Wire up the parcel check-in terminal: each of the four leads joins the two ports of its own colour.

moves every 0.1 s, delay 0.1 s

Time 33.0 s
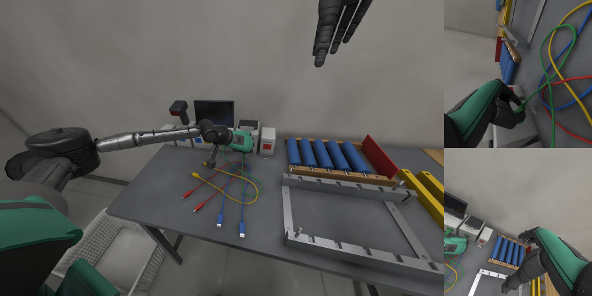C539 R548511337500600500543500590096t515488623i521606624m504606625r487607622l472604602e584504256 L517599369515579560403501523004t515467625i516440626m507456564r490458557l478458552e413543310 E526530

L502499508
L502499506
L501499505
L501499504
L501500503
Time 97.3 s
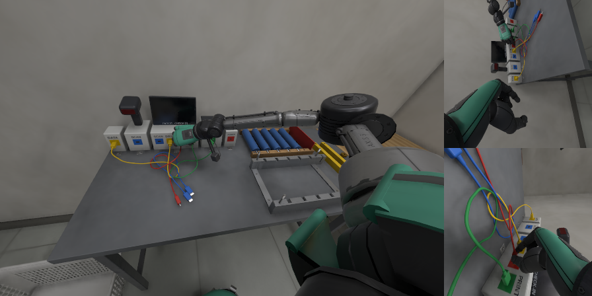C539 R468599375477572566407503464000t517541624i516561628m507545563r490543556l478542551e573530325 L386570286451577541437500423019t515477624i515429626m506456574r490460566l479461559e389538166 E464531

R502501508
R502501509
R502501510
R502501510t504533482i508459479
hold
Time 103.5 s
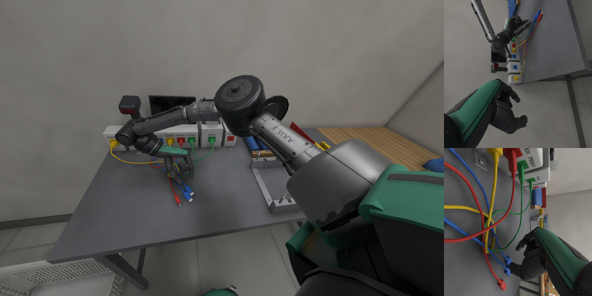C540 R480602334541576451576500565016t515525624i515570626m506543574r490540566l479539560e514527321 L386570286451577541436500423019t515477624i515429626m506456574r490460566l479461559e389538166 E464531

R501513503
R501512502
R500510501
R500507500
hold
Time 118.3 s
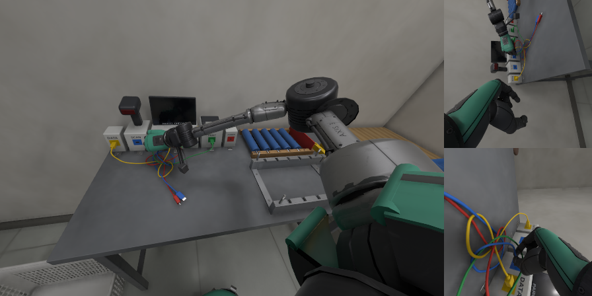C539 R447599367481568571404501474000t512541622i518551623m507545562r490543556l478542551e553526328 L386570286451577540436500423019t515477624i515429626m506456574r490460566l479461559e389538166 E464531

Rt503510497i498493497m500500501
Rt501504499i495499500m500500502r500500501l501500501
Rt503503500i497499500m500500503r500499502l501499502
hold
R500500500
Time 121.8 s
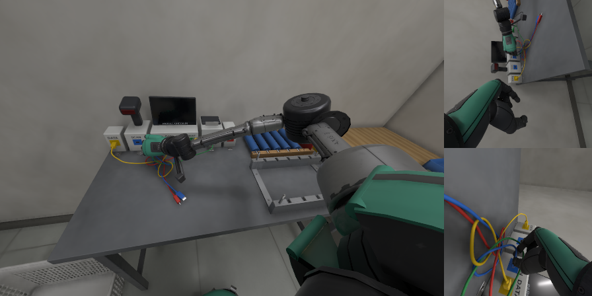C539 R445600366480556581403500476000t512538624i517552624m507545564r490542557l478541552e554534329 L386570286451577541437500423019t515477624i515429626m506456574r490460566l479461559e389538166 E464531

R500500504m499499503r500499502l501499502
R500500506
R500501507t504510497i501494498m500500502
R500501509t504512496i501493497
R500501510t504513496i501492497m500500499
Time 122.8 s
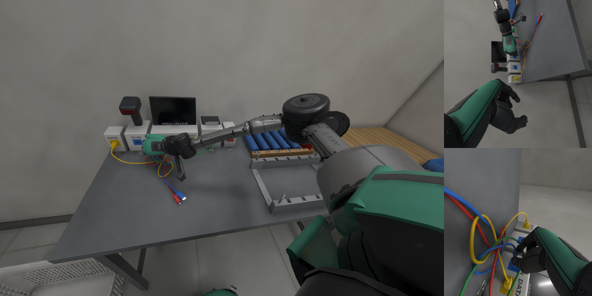C539 R445600368480556580403500476000t514539624i517554625m506545565r490542558l478541553e553534330 L386570286450577541437500423019t515477624i515429626m506456574r490460566l479461559e389538167 E464531

hold
Rt502516494m500500498r500501499l500501499
hold
R500500509
R500500510
R500500512
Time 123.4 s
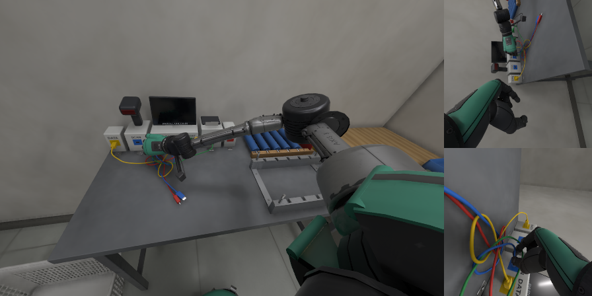C539 R445600368480556580403500476000t515539624i518554625m506545563r490543556l478542551e553534330 L386570286450577541437500423019t515477624i515429626m506456574r490460566l479461559e389538167 E464531

R500500513
R500500514
R500500514
hold
hold
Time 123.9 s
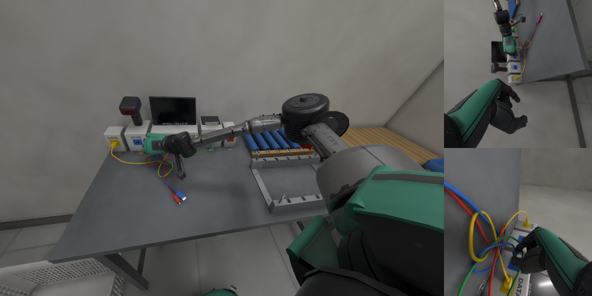C539 R445600369480556580403500476000t515539624i519554625m506545562r490543556l478542551e553534330 L386570286450577541437500423019t515477624i515429626m506456574r490460566l479461559e389538167 E464531

hold
R501500512
hold
R501501509
R500501505
R500501503
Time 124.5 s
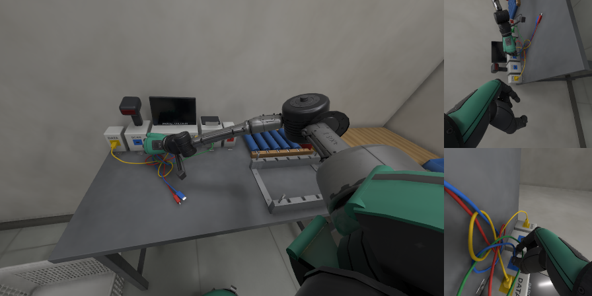C539 R445600369480556580403500476000t515539624i519554625m506545562r490543556l478542551e553534330 L386570287450577541437500423019t515477624i515429626m506456574r490460566l479461559e389538167 E464531

R500501501
R500500501
R500500501
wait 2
Rt502513495i501488495m500500501l500499500
Rt501503498i499498498m500499505r500499502l501498502
R501497496t500491500i498509500m500499506r500499505l501498506
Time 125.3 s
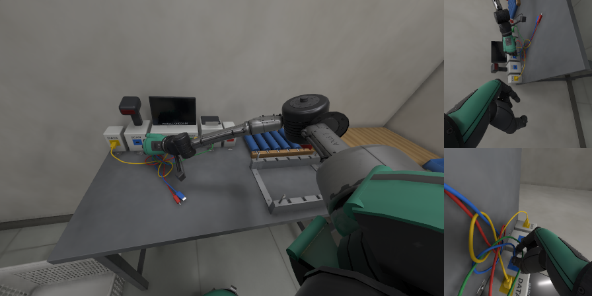C539 R445600368481556581403500477000t515539624i518554625m506545563r490543556l478542551e553534329 L386570286451577541437500423019t515477624i515429626m506456574r490460566l479461559e389538166 E464531

R503493490t500487500i498514500m500498508r500498505l501498507
R504489484500504500500t500486501i497515501m500500507
R505487481499509500500t500489501i497513501m500500505r500500502
R505488480498515500500t500492500i497511501r500500502l500500502e492492501
R504489481497520500500t500495500i498510501m500500501
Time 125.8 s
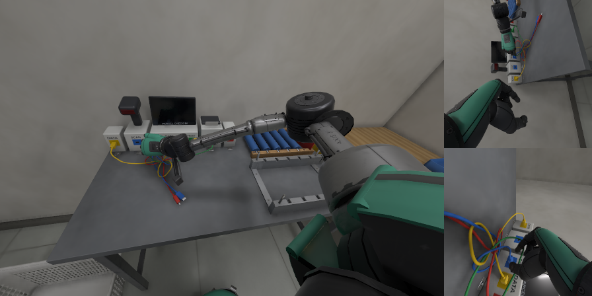C539 R448596362487556582401500485015t515525624i515565625m506544573r490542562l478539558e555533329 L386570286450577540437500423019t515477624i515429626m506456574r490460566l479461559e389538166 E464531

R505490479497526500500r500500502
R507489477496530500500t500502500r500500502
R510490475495532500500t500504500e465499499
R512491476495533501500r500499501e462499497
R513493477496534501500i500502500r500499501
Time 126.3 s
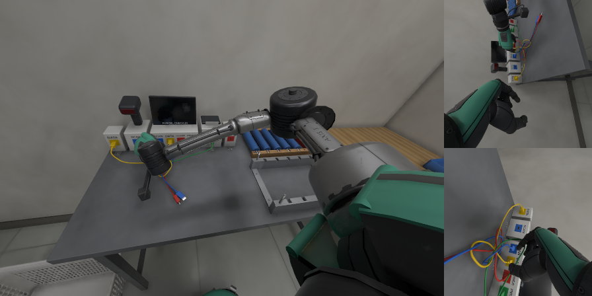C539 R454591352525561575405499533019t515524624i514573626m506544574r490541565l478539560e544531329 L386570286450577540437500423019t515477624i515429626m506456574r490460566l479461559e389538166 E464531

R515496478496534501500i501496500
R516498479496534502500i501494500
R517499480497534502500e473509494
R517501480497533502500e473499493
R516503481497533502500e474486492
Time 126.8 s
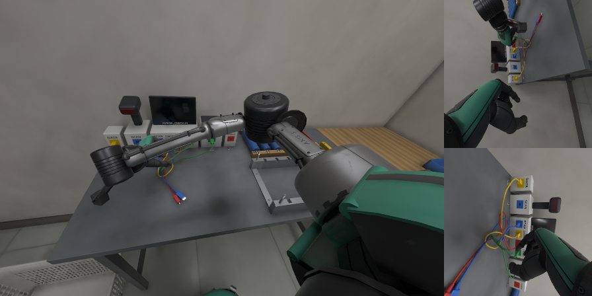C540 R463589340559567546439499579016t515525624i515569626m506543574r490540566l478539560e529534327 L386570286451577540436500423019t515477624i515429626m506456574r490460566l479461559e389538166 E464531

R516504483497534503500e474475490
R517505484498534503500e475470488
R516507485499534503500e480476489
R515509487499534503500e485484491
R514511489499534503500e489490493
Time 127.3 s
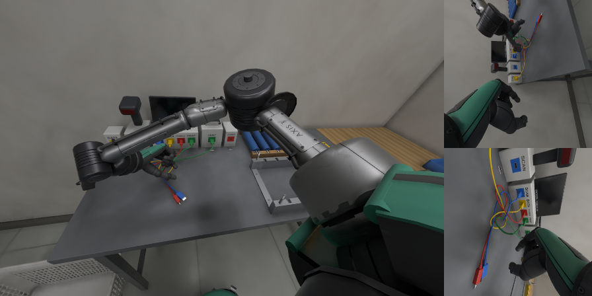C539 R472592331570571506492499600016t515525624i515569626m506543574r490540566l478539560e517524322 L386570286450577541437500423019t515477624i515429626m506456574r490460566l479461559e389538166 E464531

R513510491499533503500e491492494
R511509493500530503500e495498497
R509509495500527503500e500506501
R506509497500523503500e501508502
R505508499500519502500e502507502
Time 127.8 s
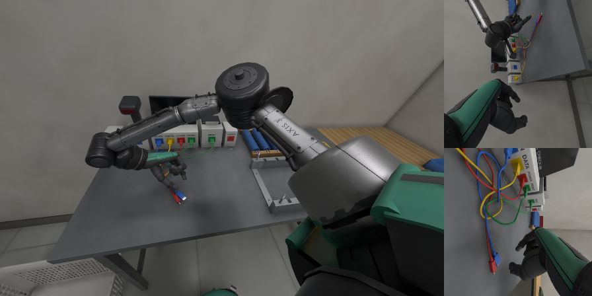C539 R477597325559575471544500590016t515525624i515568626m506543574r490540566l478539560e513522320 L386570286451577541437500423019t515477624i515429626m506456574r490460566l479461559e389538166 E464531

R503507500501514501500e501505501
R503508499501511501500e499503500
R501508499e496499498
R500507500e496499498
Re497501499
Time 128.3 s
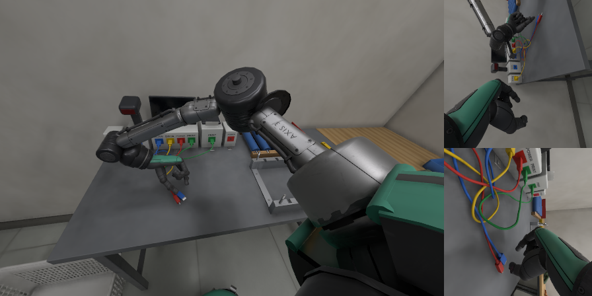C539 R478602325551577462561500580016t515525624i515569626m506543574r490540566l478539560e513524320 L386570286451577541436500423019t515477624i515429626m506456574r490460566l479461559e389538166 E464531

R500501500
hold
hold
R501503500500501499500
R502506501
R502508501501500499500
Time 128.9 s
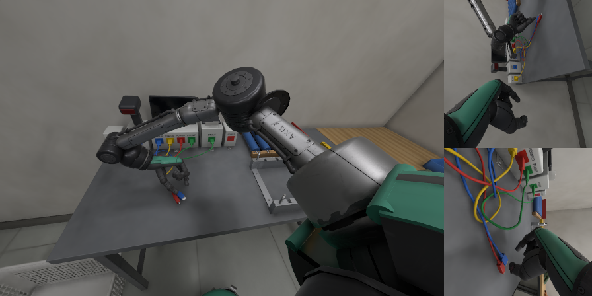C540 R478602325551577461561500579016t515525624i515569626m506543574r490540566l478539560e513524320 L386570286450577541437500423019t515477624i515429626m506456574r490460566l479461559e389538166 E464531

R501507501
R501506500
R501505500
R500504499
hold
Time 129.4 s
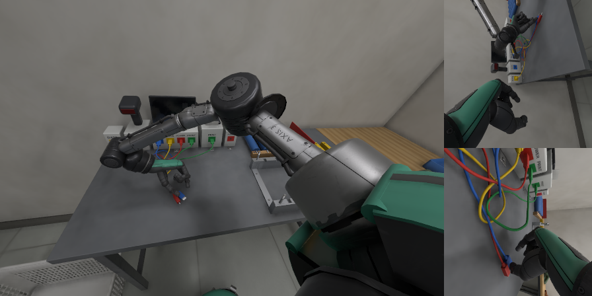C539 R479606325552577462561498579015t514526624i515568626m506543574r490540566l478539560e512526320 L386570286451577541437500423019t515477624i515429626m506456574r490460566l479461559e389538166 E464531

R498502498
R497501498t502499501
R498501498
hold
hold
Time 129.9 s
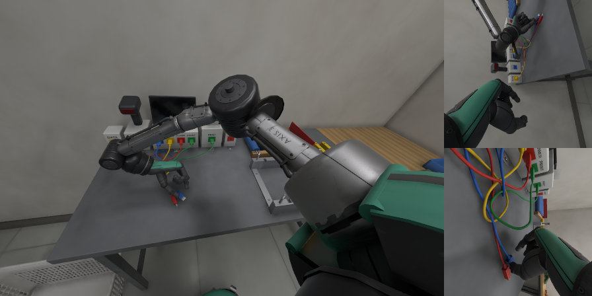C539 R478607324552577462561498580014t514527624i515568626m506543574r490540566l478539560e511527319 L386570286451577541437500423019t515477624i515429626m506456574r490460566l479461559e389538166 E464531

Rt503498500
hold
R499500499
R498500498500501499500
R497501498
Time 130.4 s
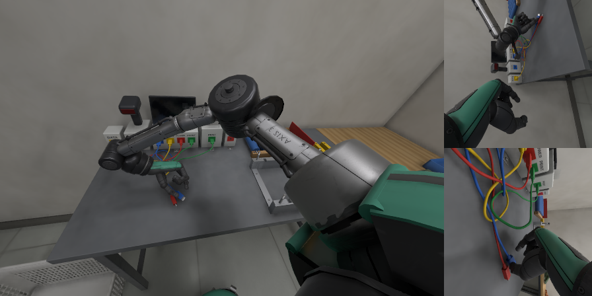C540 R477607324552577462561499579015t514526624i515568626m506543574r490540566l478539560e511527319 L386570286451577541436500423019t515477624i515429626m506456574r490460566l479461559e389538166 E464531

R497503498
R496504499t503498501
R496505499t504497501
R497504500
R498503500t503500500
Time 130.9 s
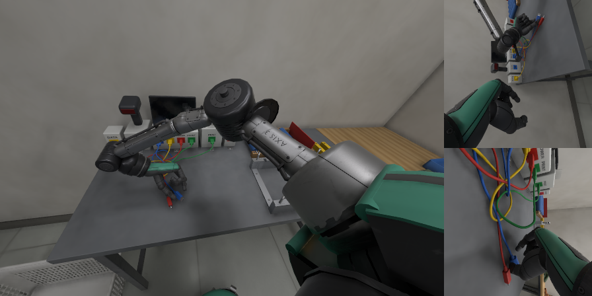C540 R476608323552576461561498579016t515524625i515568626m506543574r490540566l478539560e509529318 L386570286451577541437500423019t515477624i515429626m506456574r490460566l479461559e389538166 E464531

hold
hold
R500501501
hold
R501499501500499501500t504500500i500499499
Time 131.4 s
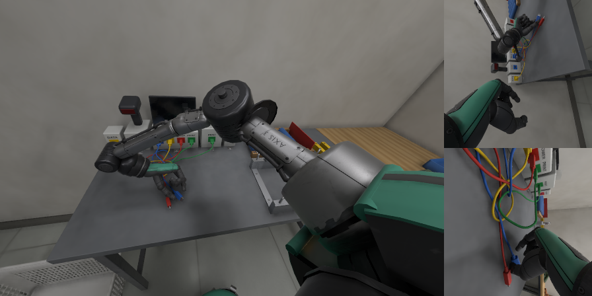C539 R475609323552576461561498579016t514525625i515569626m506543574r490540566l478539560e508530318 L386570286451577541437500423019t515477624i515429626m506456574r490460566l479461559e389538166 E464531

R502497502
R503495502i500499500
R503495502501500500500t502501500
R504496503t498501500e503493501
R505496505t497501500
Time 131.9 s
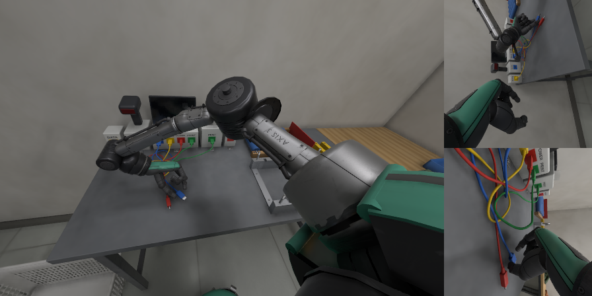C540 R476607324552577462560498580015t518525625i515568625m506543574r490540566l478539560e510528319 L386570286451577541436500423019t515477624i515429626m506456574r490460566l479461559e389538166 E464531

R505497505
R504498505
R501497502
R499496500
R496496497
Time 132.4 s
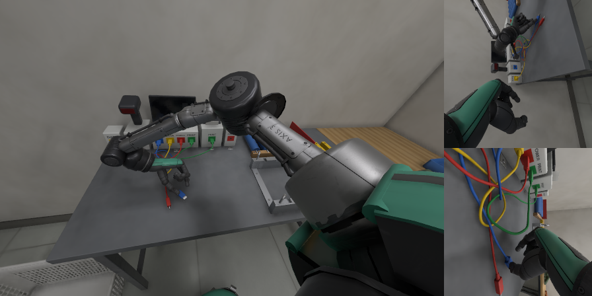C540 R478605326552577462561498580015t515526625i515568625m506543574r490540566l478539560e511526319 L386569286451577541436500423019t515477624i515429626m506456574r490460566l479461559e389538166 E464531

R495498495
R496499495
R498500497
R499500498
hold
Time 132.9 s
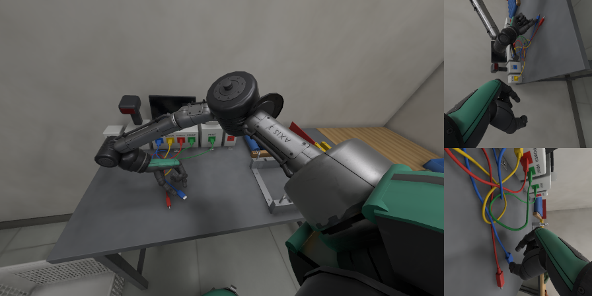C540 R476605324552577462561498580015t515526625i515568625m506543574r490540566l478539560e510526319 L386570286451577541437500423019t515477624i515429626m506456574r490460566l479461559e389538166 E464531

R500500500
hold
R500501500
R500503499499500500500
R500506499
R500507499499500501500
R500507500
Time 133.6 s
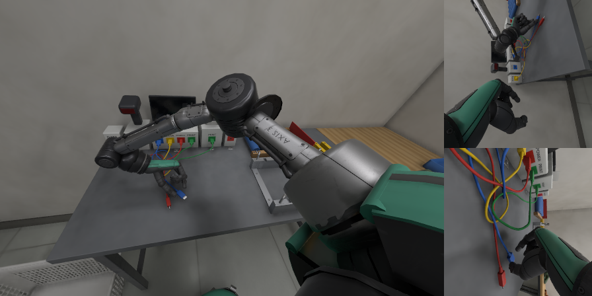C540 R476606324552576462561499580015t515526625i515568625m506543574r490540566l478539560e510527319 L386570286451577541436500423019t515477624i515429626m506456574r490460566l479461559e389538166 E464531

R500505500
R500503500
hold
R500501500
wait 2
R499501500t500504500i500496500
R498501500t500505500i500495500
